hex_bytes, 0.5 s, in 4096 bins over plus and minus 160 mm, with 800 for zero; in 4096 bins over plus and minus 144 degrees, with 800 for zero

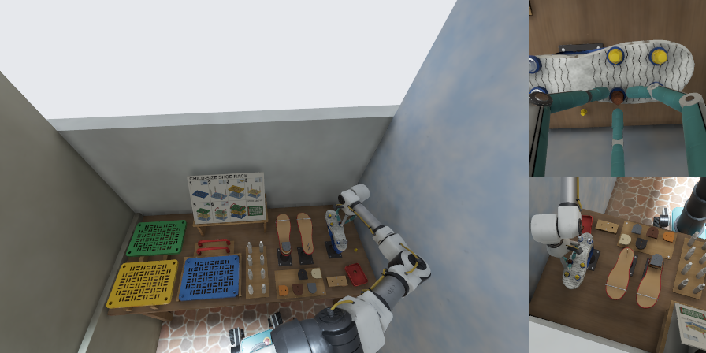R 450 1079 577, 0 100 0, 48 0 88, 25, tips 0 -19 200, 17 10 199, -16 10 200. Base. Camera 2033, 0 75 66, 100 1 0

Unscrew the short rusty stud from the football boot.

8008078247FE7FEB66DB4800800800800800800800800800800800800
